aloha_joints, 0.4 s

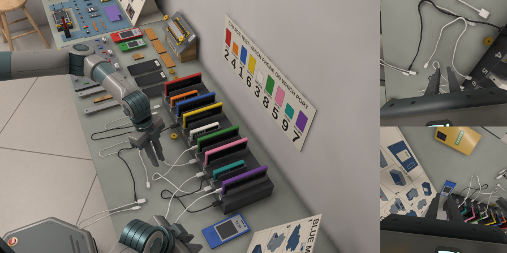R joints 97 81 -99 118 -103 58 -155, 593 -452 210, 51 14 -85, -26 96 0, 25. L joints 71 14 -81 92 -112 80 -164, 625 -64 74, 13 -22 -97, 86 50 0, 21. Torso joints 742. Base. Camera 435 -801 1122, 26 60 -75, 92 -40 0
[1.246, 0.246, -1.408, 1.602, -1.957, 1.404, -2.867, 0.17, 1.700, 1.420, -1.729, 2.052, -1.791, 1.016, -2.710, 0.19, 0.742, 0.000, 0.000, 0.000]

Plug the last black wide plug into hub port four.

[1.250, 0.276, -1.404, 1.622, -1.963, 1.424, -2.799, 0.20, 1.700, 1.420, -1.728, 2.053, -1.792, 1.016, -2.709, 0.19, 0.742, 0.000, 0.000, 0.000]
